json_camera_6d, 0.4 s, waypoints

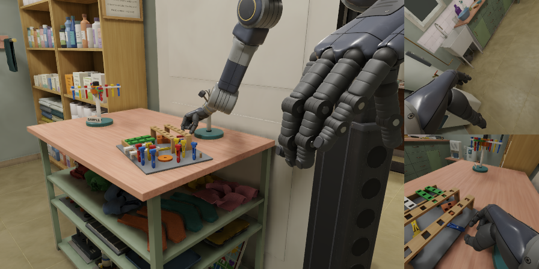R -71 -4 1343, -33 94 -12, -75 -18 63, 11, tips 15 29 124, 15 65 125, 7 43 74, -10 40 66, -22 39 59. L 135 7 281, 0 96 29, 96 -8 26, 96, tips 15 12 123, 21 -106 124, 4 -106 125, -13 -107 122, -28 -104 102. Base. Camera 1215, 0 -96 -28
{"right": {"position": [-0.071, -0.004, 1.343], "rotation": [-0.572, -0.299, -0.764, -0.751, -0.183, 0.634], "gripper": 0.011, "thumb": [0.015, 0.029, 0.124], "index": [0.015, 0.065, 0.125], "middle": [0.007, 0.043, 0.074], "ring": [-0.010, 0.040, 0.066], "little": [-0.022, 0.039, 0.059]}, "left": {"position": [0.135, 0.007, 0.281], "rotation": [-0.271, -0.275, 0.922, 0.963, -0.077, 0.260], "gripper": 0.096, "thumb": [0.015, 0.012, 0.123], "index": [0.021, -0.106, 0.124], "middle": [0.004, -0.106, 0.125], "ring": [-0.013, -0.107, 0.122], "little": [-0.028, -0.104, 0.102]}, "base": [0.000, 0.000, 0.000]}

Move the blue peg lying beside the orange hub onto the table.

{"right": {"position": [-0.092, 0.016, 1.332], "rotation": [-0.570, -0.291, -0.768, -0.754, -0.185, 0.630], "gripper": 0.011, "thumb": [0.015, 0.029, 0.124], "index": [0.015, 0.066, 0.125], "middle": [0.007, 0.044, 0.074], "ring": [-0.010, 0.040, 0.065], "little": [-0.021, 0.039, 0.059]}, "left": {"position": [0.135, 0.007, 0.281], "rotation": [-0.271, -0.276, 0.922, 0.963, -0.076, 0.260], "gripper": 0.096, "thumb": [0.015, 0.012, 0.123], "index": [0.021, -0.106, 0.124], "middle": [0.004, -0.106, 0.125], "ring": [-0.013, -0.107, 0.122], "little": [-0.028, -0.104, 0.102]}, "base": [0.000, 0.000, 0.000]}
